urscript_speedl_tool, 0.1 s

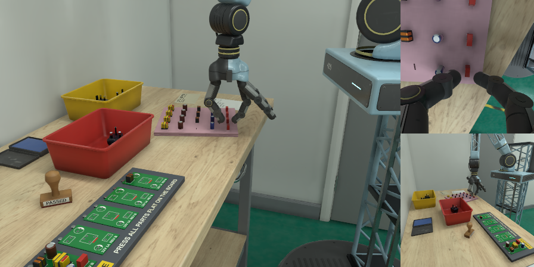R 82 376 1031, 2 100 0, 100 -2 -4, 19, tips 0 -22 176, 30 124 157, 0 20 178, -30 124 157. Camera 431, 0 39 92, 100 0 0

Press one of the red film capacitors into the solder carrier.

speedl(in_tool([-0.003, 0.001, 0.044, 0.00, 0.00, 0.00]), a=5)
rq_move(224)
set_thumb([0.000, 0.000, 0.000])
set_index([0.000, 0.000, 0.000])
set_middle([0.000, 0.000, 0.000])
set_ring([0.000, 0.000, 0.000])
